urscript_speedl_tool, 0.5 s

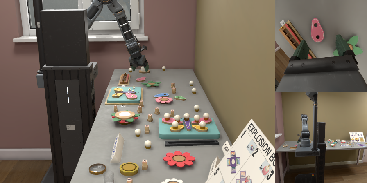R 10 518 2117, 25 84 48, 89 -1 -45, 81. Base. Camera 612, -1 30 95, 100 2 0

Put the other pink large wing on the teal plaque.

speedl(in_tool([0.000, 0.000, 0.000, 0.00, 0.00, 0.00]), a=5)
rq_move(36)
set_base([0.085, 0.000, -0.002])
